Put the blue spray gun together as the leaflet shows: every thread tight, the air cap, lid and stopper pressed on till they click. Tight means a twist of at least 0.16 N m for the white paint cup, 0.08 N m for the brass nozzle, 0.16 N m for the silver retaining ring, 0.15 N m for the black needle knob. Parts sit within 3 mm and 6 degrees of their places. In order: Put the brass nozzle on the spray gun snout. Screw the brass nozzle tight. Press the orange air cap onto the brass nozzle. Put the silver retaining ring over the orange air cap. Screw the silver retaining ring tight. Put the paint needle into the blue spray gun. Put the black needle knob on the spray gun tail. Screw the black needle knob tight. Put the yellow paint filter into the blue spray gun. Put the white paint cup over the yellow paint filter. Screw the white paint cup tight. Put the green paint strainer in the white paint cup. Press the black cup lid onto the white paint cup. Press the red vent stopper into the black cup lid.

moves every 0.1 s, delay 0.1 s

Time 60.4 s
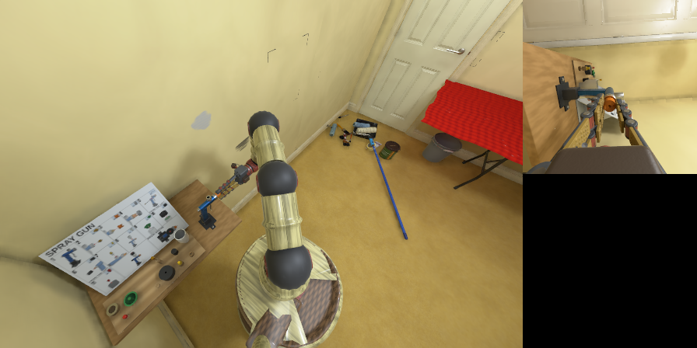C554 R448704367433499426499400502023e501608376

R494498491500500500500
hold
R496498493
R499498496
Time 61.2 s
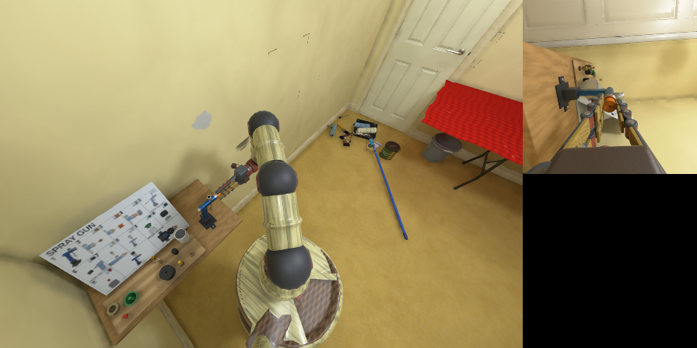C554 R448703367433499426499400502023e502608376

hold
hold
R504498502500500500513
hold
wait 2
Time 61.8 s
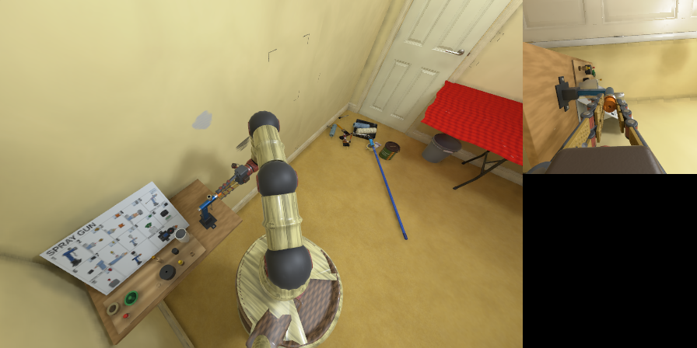C553 R448703368433499426499400502023e503608377

hold
hold
hold
hold
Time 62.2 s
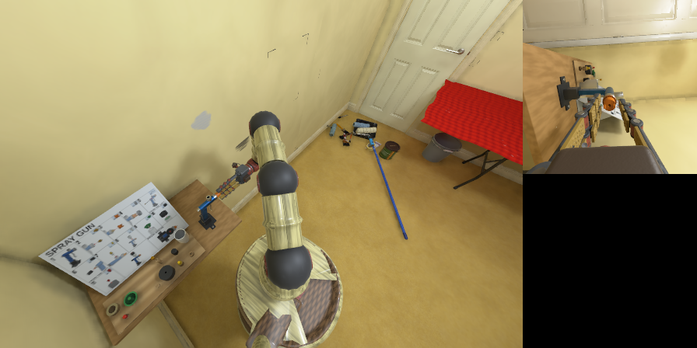C554 R449703368433499426499400502036e502608376

hold
hold
hold
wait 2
R499498497
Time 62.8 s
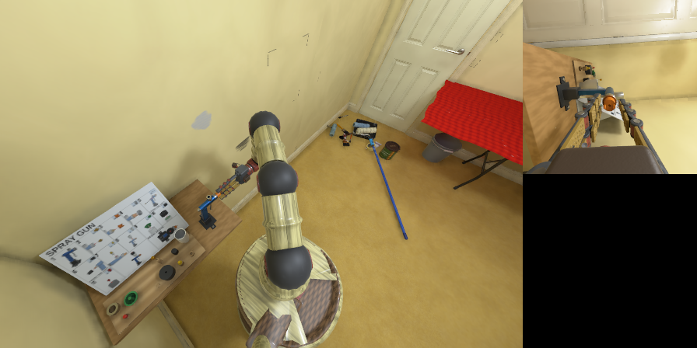C554 R449703368433499426499400502036e502608376

hold
hold
hold
R504499503500500500521
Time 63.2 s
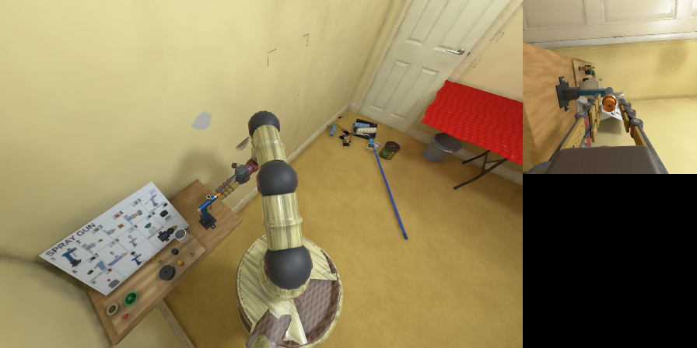C553 R448703368433499426499400502036e502608376

R509498508
R514495514502500501500
R517489517505499502500
R512474511511499504500
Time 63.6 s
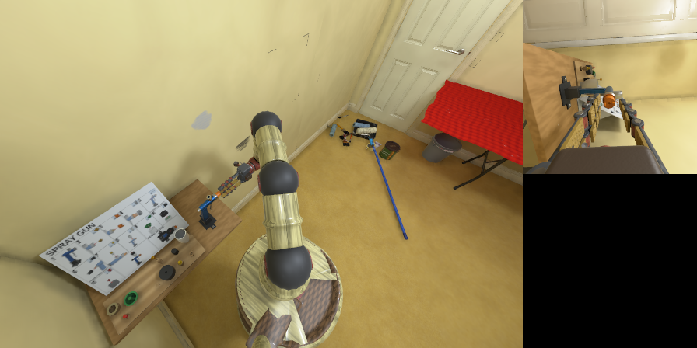C554 R452703372433499426499400502041e505609377

R503458501518499506500
R492451487524498506500
R482453475526497506500
R473463465525495506500
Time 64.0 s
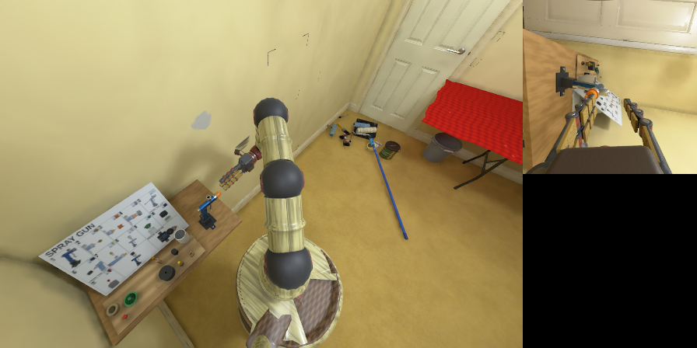C554 R453688373433513427507403477057e506589368

R467473458525494506500
R462483454524493506500
R461490452524492506500
R460496451525491506500
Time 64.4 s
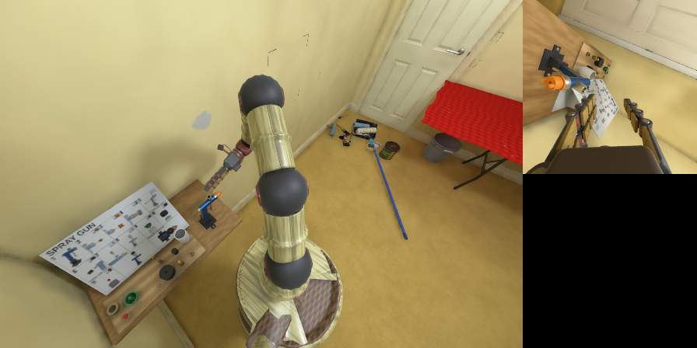C553 R439676357437535431518420443057e498564349

R460500450525489506500
R460504450525487506500
R460506451525486507500
R460509451526485507500
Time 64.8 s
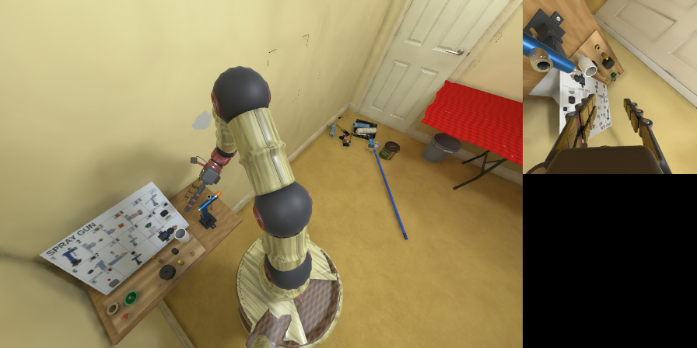C553 R422676336444554438536448423057e489551328

R460510451526483507500
R460512451526480507500
R461513452526477507500
R462514454526474508500
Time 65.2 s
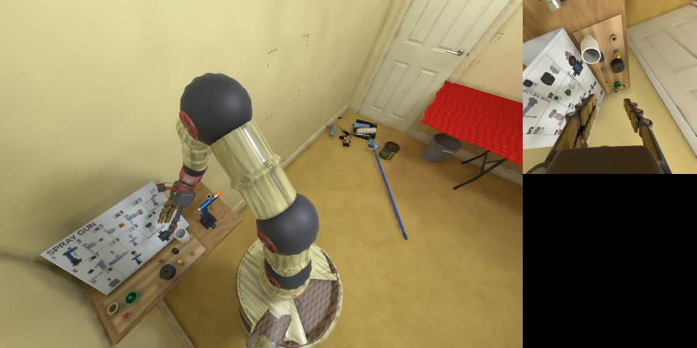C553 R405681315453571448561484422057e482546309

R463515456526470509500
R465516458526466510500
R467516459525464510500
R470515462523462509500
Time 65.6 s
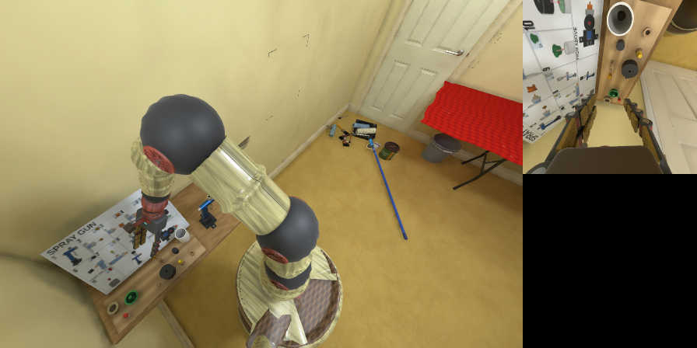C553 R389689296464585461589518458057e473547297

R472515464522460508500
R473516467521458508500
R474516467520458507500
R474517468518458505500
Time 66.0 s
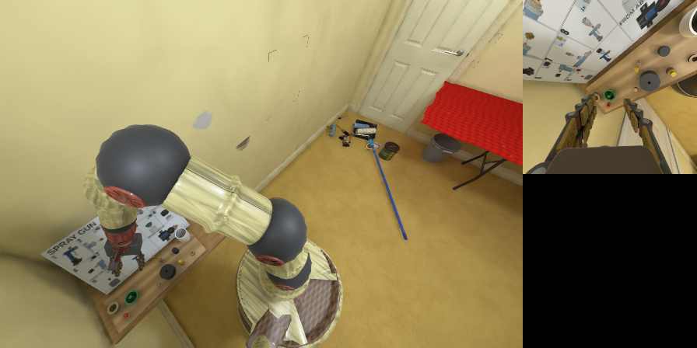C553 R376696281474592472591533525057e461552287

R474518468517457504500
R475521468516457502500
R475524468515457501500
R476530468514457499500
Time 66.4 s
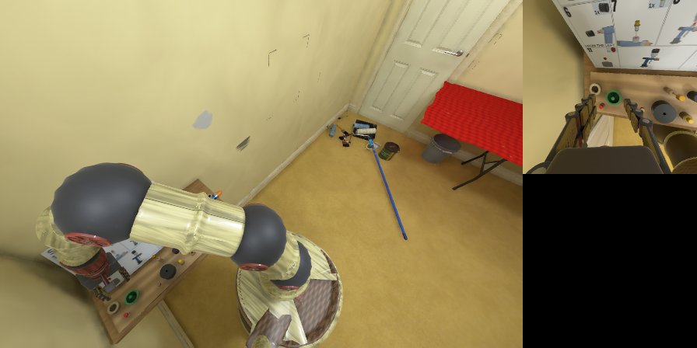C553 R364705267484597484553522582057e447560277

R477534470513459497500
R481532476511467496500
R487526483507477497500
R494513491503488499500
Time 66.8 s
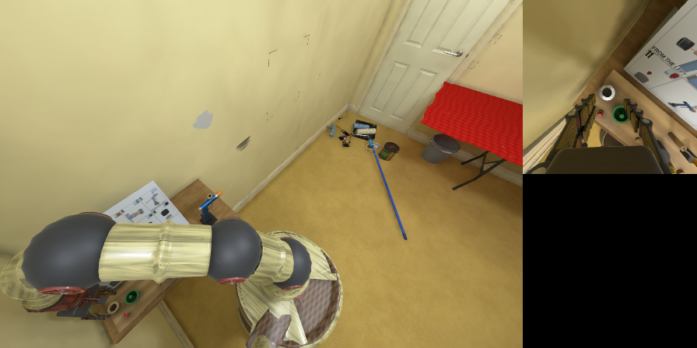C553 R354720255496600497496503600057e433577266

R500504498501496501500
hold
hold
Re492504498
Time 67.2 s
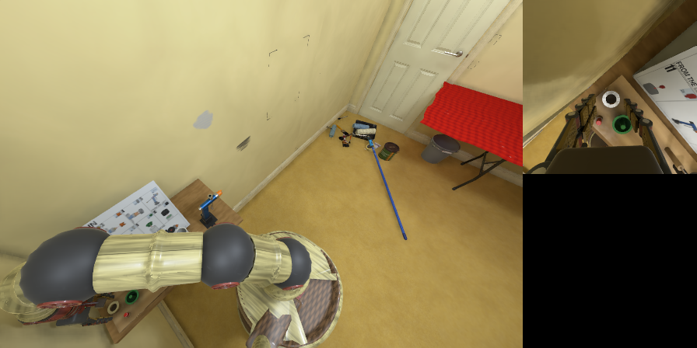C553 R352724253497600500485500599057e430581264

hold
hold
R502504501
R501510502
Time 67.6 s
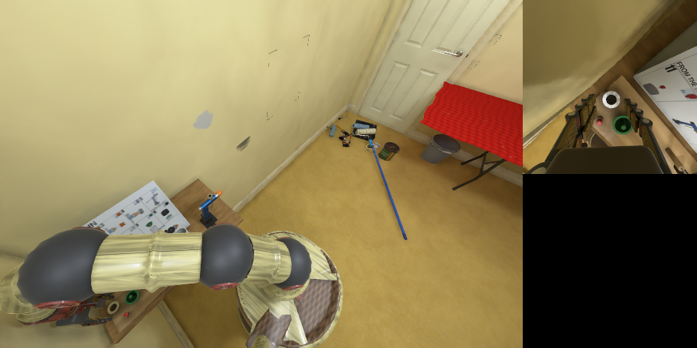C553 R352724252497600500485500599057e430581264

R501517502500500499500
R500518502
R501514501
R501506500
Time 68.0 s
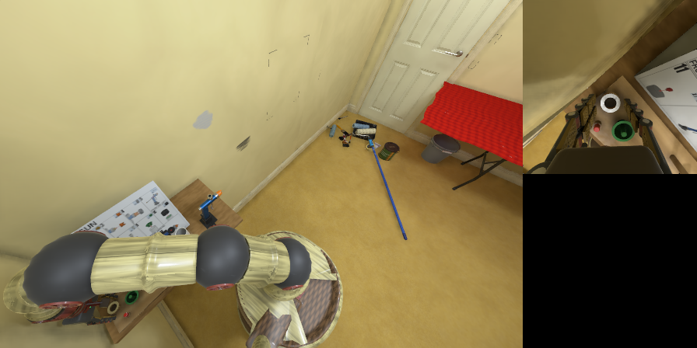C553 R352732253498600500485500599057e426586264

R502500500
hold
hold
hold
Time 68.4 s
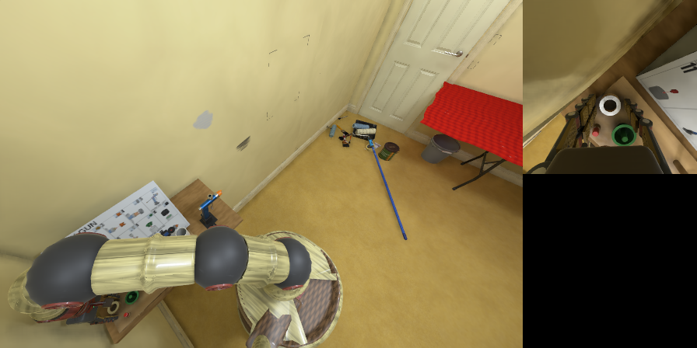C553 R352734253498600500485500599057e426587264

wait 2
R502498501
hold
R502498501
hold
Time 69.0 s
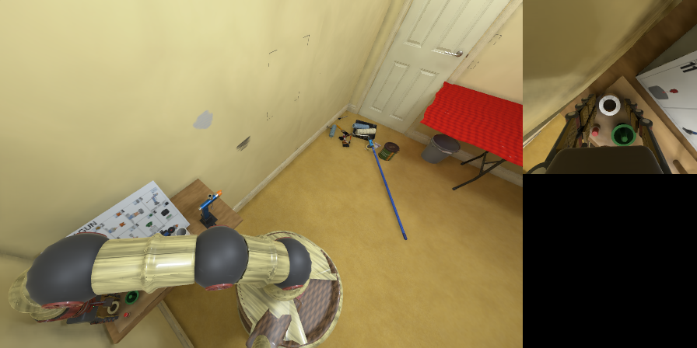C553 R352734253498600500485500599057e426587264

hold
R502498500500501500477
hold
hold
hold
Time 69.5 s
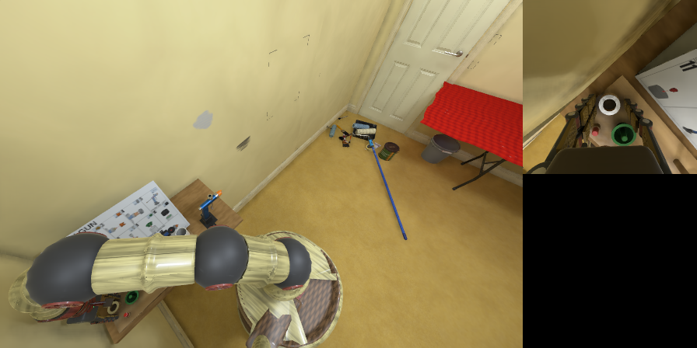C553 R352734253498600500486500599057e426587264

R501498501
hold
hold
hold
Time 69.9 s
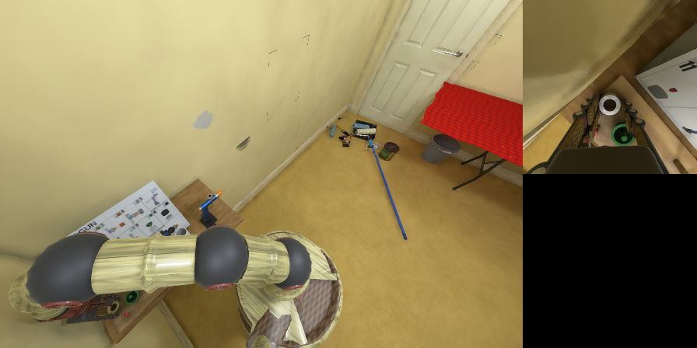C553 R352734254498600500486500599041e426587264

hold
hold
R501497500500500501490
R501492500
R502487500
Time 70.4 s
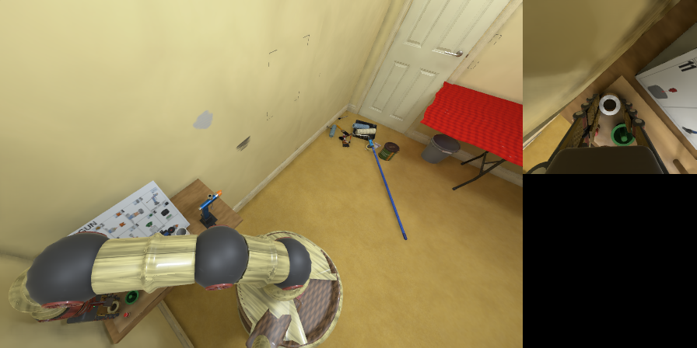C553 R352733254497600500486500599040e426587264

R502485500
R501486500
R501491500
R501496500
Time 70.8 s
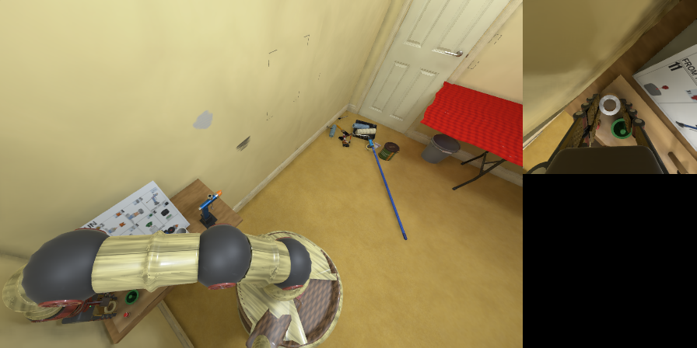C553 R352728254497600500486500599040e428583264

hold
hold
hold
hold
R504492503499501501500
